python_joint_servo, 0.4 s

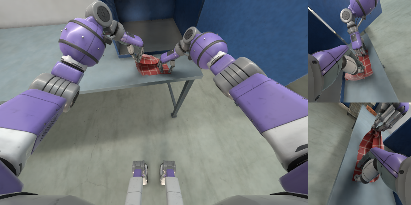R joints 89 12 -52 37 85 -73 -75, 623 -72 815, 0 0 -100, 9 100 0, 26, tips 15 26 124, 21 67 125, 4 68 125, -13 68 122. L joints 80 21 -34 73 67 -84 -42, 601 85 918, 0 0 -100, -34 94 0, 0, tips 14 -42 125, 23 -48 125, 4 -49 127, -13 -47 122. Torso joints 422. Base. Head 0 62. Camera 153 0 1284, 47 0 -88, 0 -100 0
right.servo_j([1.549, 0.218, -0.912, 0.640, 1.488, -1.266, -1.316])
right.gripper.move(0.026)
right.move_thumb(0.015, 0.026, 0.124)
right.move_index(0.021, 0.067, 0.125)
right.move_middle(0.004, 0.068, 0.125)
right.move_ring(-0.013, 0.068, 0.122)
left.servo_j([1.402, 0.361, -0.591, 1.270, 1.175, -1.459, -0.725])
left.gripper.move(0.000)
left.move_thumb(0.014, -0.042, 0.125)
left.move_index(0.023, -0.048, 0.125)
left.move_middle(0.004, -0.049, 0.127)
left.move_ring(-0.013, -0.047, 0.122)
torso.move(0.422)
base.move(0.000, 0.000, 0.000)
head.move(-0.001, 1.083)

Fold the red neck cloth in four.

right.servo_j([1.550, 0.210, -0.912, 0.620, 1.487, -1.262, -1.329])
right.gripper.move(0.018)
right.move_thumb(0.016, 0.034, 0.122)
right.move_index(0.021, 0.064, 0.124)
right.move_middle(0.004, 0.066, 0.125)
right.move_ring(-0.013, 0.064, 0.122)
left.move_thumb(0.017, -0.063, 0.116)
left.move_index(0.020, -0.037, 0.120)
left.move_middle(0.004, -0.041, 0.123)
head.move(0.000, 1.082)
